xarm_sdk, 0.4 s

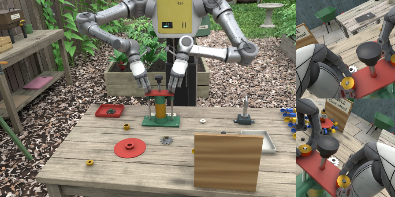R 603 -61 201, -9 22 -97, 93 36 0, 23, tips 16 32 133, 26 70 135, 7 72 134, -11 44 71. L 591 63 203, 3 -24 -97, -100 -9 0, 23, tips 16 -32 134, 25 -71 135, 7 -70 135, -11 -44 70. Base. Camera 1781 308 754, -85 -27 -44, -26 96 -7
right.set_servo_cartesian([603.2, -60.8, 201.3, -179.8, -13.7, 111.2])
right.set_gripper_position(189)
right.move_thumb(15.5, 31.7, 133.5)
right.move_index(25.5, 70.2, 134.8)
right.move_middle(6.8, 71.8, 134.1)
right.move_ring(-10.7, 43.9, 70.6)
left.set_servo_cartesian([591.1, 62.6, 202.7, -179.8, -14.2, -84.6])
left.set_gripper_position(185)
left.move_thumb(15.6, -32.1, 133.7)
left.move_index(25.1, -71.4, 134.7)
left.move_middle(6.8, -70.4, 134.8)
left.move_ring(-10.8, -43.8, 70.4)
base.move(0.0, 0.0, 0.0)

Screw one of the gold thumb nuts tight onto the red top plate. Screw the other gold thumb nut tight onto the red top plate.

right.set_servo_cartesian([604.0, -60.6, 201.1, -179.8, -13.9, 105.3])
right.set_gripper_position(45)
right.move_thumb(19.7, 70.7, 116.3)
right.move_index(22.5, 49.3, 127.6)
right.move_middle(6.3, 55.8, 128.2)
right.move_ring(-10.7, 43.9, 65.2)
left.set_servo_cartesian([593.2, 62.2, 202.6, -179.9, -14.0, -90.5])
left.set_gripper_position(45)
left.move_thumb(19.2, -64.6, 120.0)
left.move_index(23.7, -56.9, 130.8)
left.move_middle(5.8, -54.5, 128.3)
left.move_ring(-10.8, -43.8, 65.4)
base.move(0.2, 0.2, 0.0)
